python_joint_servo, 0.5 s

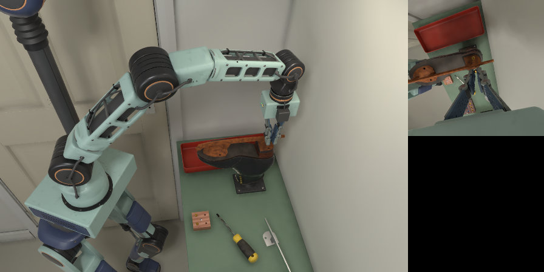R joints -24 37 19 73 -12 72 -74, 505 338 1072, 1 0 -100, 89 46 0, 8. Torso joints 387. Base. Camera 542 -382 1891, -22 61 -76, 94 34 0
arm.servo_j([-0.419, 0.650, 0.332, 1.270, -0.217, 1.252, -1.296])
arm.gripper.move(0.008)
torso.move(0.387)
base.move(0.000, 0.000, 0.000)

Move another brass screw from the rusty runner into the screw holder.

arm.servo_j([-0.296, 0.421, 0.353, 1.536, -0.158, 1.212, -1.373])
arm.gripper.move(0.007)
